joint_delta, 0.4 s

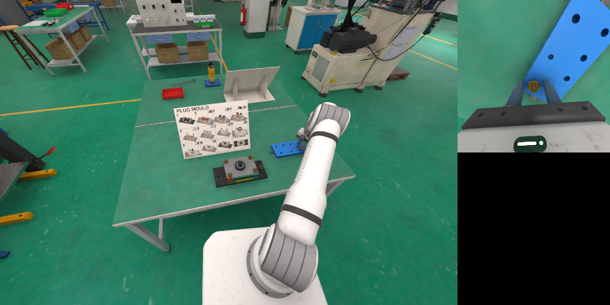R joints 32 67 63 0 50 16, 648 -367 837, 0 0 -100, 74 68 0, 41. Torso joints 574. Base. Camera 1 144 1601, 64 -5 -76, -8 -100 0

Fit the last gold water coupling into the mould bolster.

R500500500500500500460 B500500500
